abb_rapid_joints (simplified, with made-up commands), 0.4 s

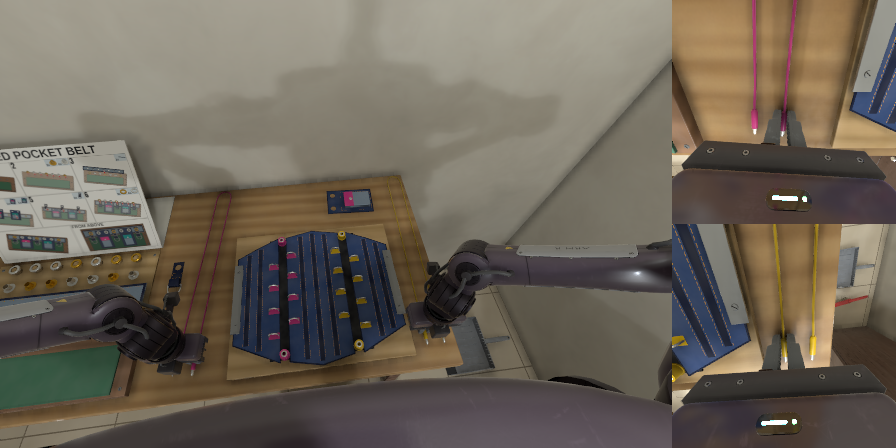R joints 58 58 -107 109 -52 -29 134, 308 -244 853, -1 0 -100, -2 -100 0, 8. L joints 71 65 -124 110 -42 -23 123, 301 297 855, 0 0 -100, -8 -100 0, 8. Torso joints 890. Base. Camera 126 -8 1590, 57 -7 -82, -12 -99 0
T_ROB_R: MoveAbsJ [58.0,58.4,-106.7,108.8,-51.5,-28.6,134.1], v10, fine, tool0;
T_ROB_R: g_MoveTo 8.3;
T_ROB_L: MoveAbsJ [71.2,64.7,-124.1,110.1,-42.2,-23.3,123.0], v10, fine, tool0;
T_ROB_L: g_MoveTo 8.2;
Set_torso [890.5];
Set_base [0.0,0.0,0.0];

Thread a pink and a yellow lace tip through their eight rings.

T_ROB_R: MoveAbsJ [61.2,58.9,-103.6,111.5,-58.0,-26.7,137.8], v100, fine, tool0;
T_ROB_R: g_MoveTo 0.0;
T_ROB_L: MoveAbsJ [74.7,65.7,-121.3,113.1,-48.7,-22.4,126.3], v100, fine, tool0;
T_ROB_L: g_MoveTo 0.0;
Set_base [0.1,-0.1,0.0];
